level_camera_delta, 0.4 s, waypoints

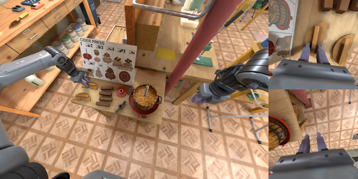R 331 441 163, 0 100 0, 97 0 -24, 26. L -382 616 375, 20 98 -4, -16 0 -99, 26. Base. Camera 645, 0 89 46, 100 0 0

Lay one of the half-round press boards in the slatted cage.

L499498500500500500474 B500500500
